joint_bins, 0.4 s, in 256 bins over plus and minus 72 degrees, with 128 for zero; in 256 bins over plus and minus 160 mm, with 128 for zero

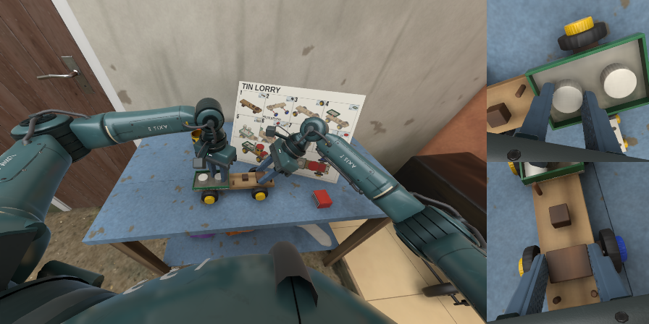R joints 57 16 -55 83 -95 85 -52, 467 38 68, -18 58 -79, 96 29 -1, 42. L joints 81 45 -84 110 -96 92 -130, 425 169 78, 0 0 -100, 27 96 0, 29. Torso joints 295. Base. Head 13 44. Camera 109 18 467, 70 16 -69, 22 -98 0

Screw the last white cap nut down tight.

128 128 128 128 128 128 128 85 128 129 128 128 128 127 124 45 128 128 128 128 128 128
